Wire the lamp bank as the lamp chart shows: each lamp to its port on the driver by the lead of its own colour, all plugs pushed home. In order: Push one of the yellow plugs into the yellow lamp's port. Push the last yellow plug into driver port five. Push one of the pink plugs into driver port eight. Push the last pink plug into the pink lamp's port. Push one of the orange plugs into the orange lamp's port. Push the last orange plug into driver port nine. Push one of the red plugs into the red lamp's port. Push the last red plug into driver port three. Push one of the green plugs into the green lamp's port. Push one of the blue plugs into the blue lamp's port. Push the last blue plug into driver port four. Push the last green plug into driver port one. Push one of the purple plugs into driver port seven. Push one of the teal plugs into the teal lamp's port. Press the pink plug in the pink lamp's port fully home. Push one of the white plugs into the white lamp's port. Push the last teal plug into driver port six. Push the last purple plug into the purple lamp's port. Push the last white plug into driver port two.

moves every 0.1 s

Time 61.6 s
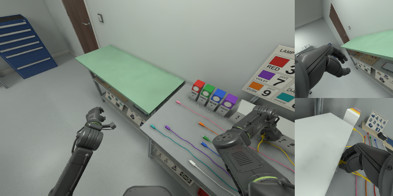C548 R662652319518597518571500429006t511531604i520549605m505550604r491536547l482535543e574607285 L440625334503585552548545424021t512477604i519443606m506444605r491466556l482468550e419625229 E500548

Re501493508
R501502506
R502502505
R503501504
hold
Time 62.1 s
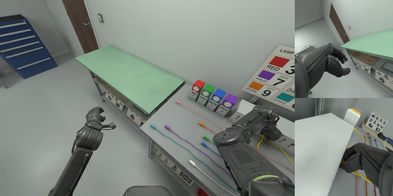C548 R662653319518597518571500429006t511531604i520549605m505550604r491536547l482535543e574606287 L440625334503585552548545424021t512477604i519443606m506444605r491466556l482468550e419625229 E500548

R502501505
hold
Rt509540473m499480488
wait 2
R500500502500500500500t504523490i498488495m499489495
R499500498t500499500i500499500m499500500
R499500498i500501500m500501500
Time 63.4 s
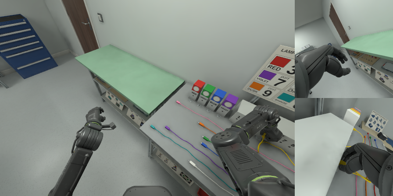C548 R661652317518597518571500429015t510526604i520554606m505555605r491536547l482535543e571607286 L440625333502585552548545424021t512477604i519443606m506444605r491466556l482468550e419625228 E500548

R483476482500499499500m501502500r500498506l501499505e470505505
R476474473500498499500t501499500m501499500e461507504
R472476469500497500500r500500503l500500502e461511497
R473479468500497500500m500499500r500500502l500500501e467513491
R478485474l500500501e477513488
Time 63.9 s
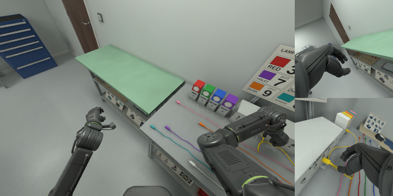C548 R653642308518597519573500431021t512522604i520557605m506556605r491534553l482534548e558611285 L440625333502585552548545424021t512477604i519443606m506444605r491466556l482468550e419625228 E500548

R485490481500498500500r500500502e485511489
R491494489e494509490
R494497494l500500501e498507491
Re500505493
R498499497
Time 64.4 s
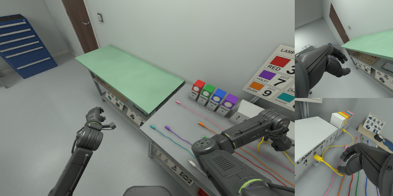C548 R648640303518596519574500433021t512522604i520557605m505556605r491534555l482534550e554614281 L440625333502585552548545424021t512477604i519443606m506444605r491466556l482468550e419625228 E500548

Rl501499500
hold
hold
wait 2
R492500504499495498500e495506492
R483500509498490497500e490513482
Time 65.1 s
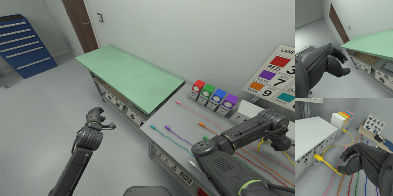C548 R647640303518596519576499435021t512522604i520557605m505556605r491534555l482533550e554615280 L440625333502585552548545424021t512477604i519443606m506444605r491466556l482468550e419625228 E500548

R472501515497484494500e485520469
R465501519496480493500e485523461
R459502523496477493500e487523456
R456503526496476493500e492521455
R454503529497475494500e498517457
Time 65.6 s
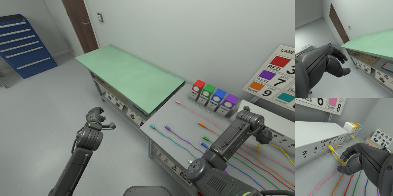C548 R633640312522596519590487459021t512522604i520557605m505556605r491534555l482533550e549624265 L440625333503585552548545424021t512477604i519443606m506444605r491466556l482468550e419625228 E500548

R452504533498475495500e502514461
R450503536499474496500e506510467
R449503539500474497500e509507474
R448503541500474498500e507504484
R448503544500474500500e505502494
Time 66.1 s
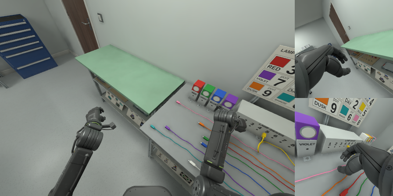C548 R612641328520595525598481494021t512522604i520557605m505556605r491534555l482533550e550628253 L440625333503585552548545424021t512477604i519443606m506444605r491466556l482468550e419625228 E500548

R448503547500474501500e505500502
R448502549500474503500e504498510
R449502550500474504500
R451503551499474504500
R453505551499474505500
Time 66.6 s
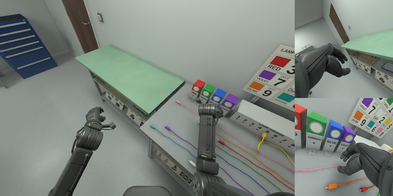C548 R591643349507596528594484529021t512522604i520557605m505556605r491534555l482533550e551627257 L440625333503585552548545424021t512477604i519443606m506444605r491466556l482468550e419625228 E500548

R454507552498474506500
R456510551498474506500
R458512551497475507500
R460512549497475507500e512483535
R463512546497477507500e522480535
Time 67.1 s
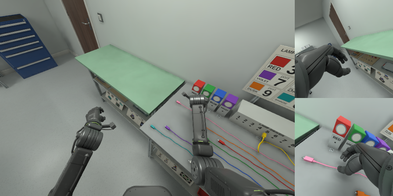C548 R572648370489597523579494561021t512522604i520557605m505556605r491534555l482533550e552622269 L440625333503585552548545424021t512477604i519443606m506444605r491466556l482468550e419625228 E500548

R471510537497481506500e526481530
R480507527498486504500e523483524
R488504517499491503500e517487516
R493501510500495502500e512491511
hold
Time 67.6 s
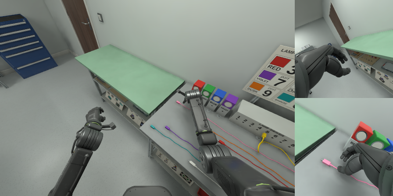C548 R564651379482597517568500574021t512522604i520557605m505556605r491534555l482533550e560616278 L440625333503585552548545424021t512477604i519443606m506444605r491466556l482468550e419625227 E500548

hold
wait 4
R501500499
hold
R501500499
R501499499
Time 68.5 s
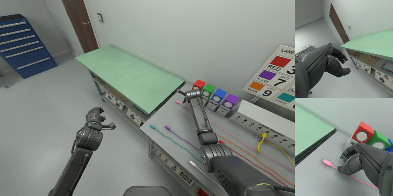C548 R564651380481597518568500574021t512522604i520557605m505556605r491534555l482533550e561615279 L440625333503585552548545424021t512477604i519443606m506444605r491466556l482468550e419625228 E500548

hold
hold
R493505504e501495506
R487512510e501491512
R481521514e500487517
R481525515e496486519
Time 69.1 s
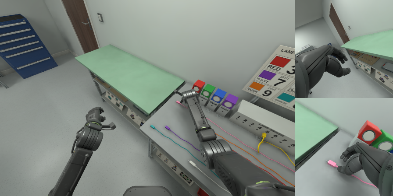C548 R560656383481597517568500574021t512522604i520557605m505556605r491534555l482533550e561613282 L440625333503585552548545424021t512477604i519443606m506444605r491466556l482468550e419625228 E500548

R486524510
R492520505500500501500
R496512501
hold
R500501499
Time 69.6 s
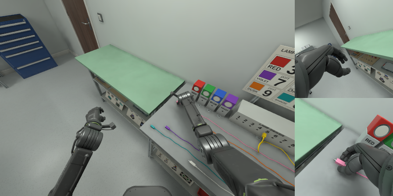C548 R557662385481597517568500574021t512522604i520557605m505556605r491534555l482533550e559610285 L440625333503585552548545424021t512477604i519443606m506444605r491466556l482468550e419625228 E500548

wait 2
Rt501504500i500497500m500496500
hold
Ri500496500m500496500
Rt500503500i500496500m500496500
Rm500496500
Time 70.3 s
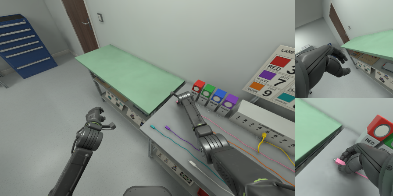C548 R557662385481597517568500574013t513526604i520553605m505552605r491534555l482533550e559610285 L440625333503585552548545424021t512477604i519443606m506444605r491466556l482468550e419625228 E500548

Rt500503500i500496500m500496500
Rt500498500i500496500m500501500
Ri500496500m500501500
Rt501509497i499498499m499496498
Rt502520494i499495498m499491497r500500497l500500498
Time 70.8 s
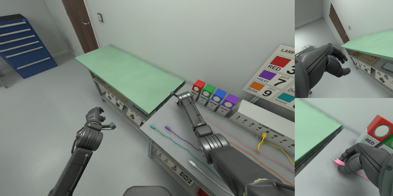C548 R557663385481597517568500574011t513526604i520549605m505550605r491534555l482533550e560610285 L440625333503585552548545424021t512477604i519443606m506444605r491466556l482468550e419625228 E500548

Rt503526490i498491496m499488495
Rl501500498
Ri498488495m500488494r500500498l501501498
Rr500500498
Rt502522490r500500498l500500498
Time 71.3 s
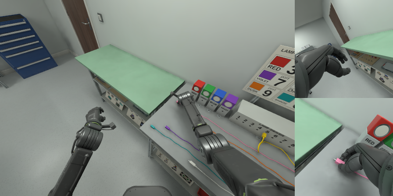C548 R557663385481597517568500574007t513529604i519549605m506549605r491534552l482533546e559610285 L440625333503585552548545424021t512477604i519443606m506444605r491466556l482468550e419625228 E500548

hold
Rr500500498l500500498
hold
Rt501517494i499491497m498491496
Rt500506498i500497499m499497499r500500501l500500501
Rt500499500i500501500m500501500
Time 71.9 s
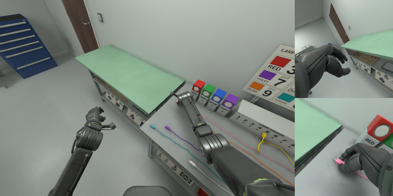C548 R557662385481597517568500574008t513529604i520550605m505549605r492534549l482533544e559610285 L440625333503585552548545424021t512477604i519443606m506444605r491466556l482468550e419625228 E500548

Rt500499500i499501500
Rt500499500i499502500m501502500
Rt500499500i500503500m501503500
Rt500497500i500504500m501505500
Rt500497500m500505500
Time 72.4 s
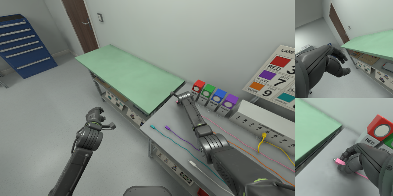C548 R557663385481597517568500574015t513526604i519553605m507553605r492534550l482533545e559610285 L440625333503585552548545424021t512477604i519443606m506444605r491466556l482468550e419625228 E500548

Rm500503500
Rm500501500
hold
R499500499
R498500500
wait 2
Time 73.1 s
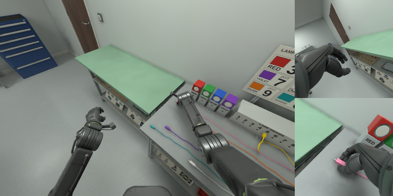C548 R557663386481597517568500574019t513523604i519555605m507555605r492534550l482533545e559610286 L440625333503585552548545424021t512477604i519443606m506444605r491466556l482468550e419625228 E500548

Rm500500501
Rt499502500i501498500m498498501r500500505l501499505
Rt499504500i501496500m498496501
Ri500496500m499495500
Rt500504500i500495500m500495500
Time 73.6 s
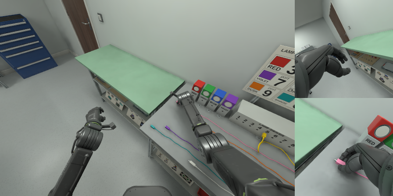C548 R557662386481597517568500574012t512527604i520551605m505551605r492534555l482532550e559610286 L440625333503585552548545424021t512477604i519443606m506444605r491466556l482468550e419625228 E500548

Rt500504500i500495500m500495500
Rt500499500i500495500m500501500
Rt501508497i499497498m500497498r500500499l500501499
Rt502518493i498493497m499493496r500500497l500500498
Rt503526489i498490495m499489495
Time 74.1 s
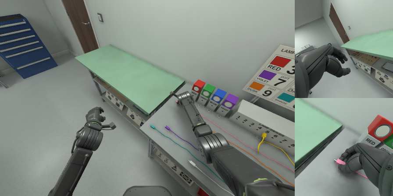C548 R557663386481597517568500574008t512528604i520549605m505550604r492534554l482533549e559610286 L440625333503585552548545424021t512477604i519443606m506444605r491466556l482468550e419625228 E500548

R500500499t503520492i498491496m499491496l501500498
Rt502516494i498492497m500492497r500500498l501501498
Rr500500498
Rt502518493i498490496m499491496r500500498l500500498
Rt503521492i499489496m499490496r500500498l500500498
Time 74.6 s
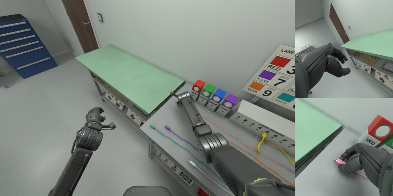C548 R557663386481597517568500574008t512529604i519549605m505549604r492534551l482533546e559610286 L440625333503585552548545424021t512477604i519443606m506444605r491466556l482468550e419625228 E500548

Rt503522490m499489495r500500498
R500493499r500500498l500500498
R500481498r500501498l500501498
R503468495501502499500t502518493i497490496m499491496e510503495
R509460488501504499500t502514495i498492497m499492497e516506490
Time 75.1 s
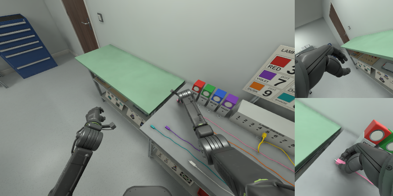C548 R557656385482597518568500573008t512529604i520549605m505550605r492535548l482534543e560610285 L440625333503585552548545424021t512477604i519443606m506444605r491466556l482468550e419625227 E500548

R519463477502508498500t502517494i498491496m499491496r500501499l500501499e520511481
R530473464503513497500t502519492i498489496m500490495
R539485453503518495500t503522491m500489495
R545493447503521494500i498489496r499501499
R548496446503522494500
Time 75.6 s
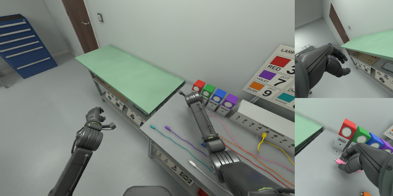C548 R571648370491596525582493557007t513529604i520549605m505549605r491536547l482535543e568618273 L440625333503585552548545424021t512477604i519443606m506444605r491466556l482468550e419625228 E500548

R548498446504522494500i498488495e505519456
R549498446503521495500e490520457
R550499446502521495500e484519459
R551500445501521495500e487515462
R552500446501521495500e490511466
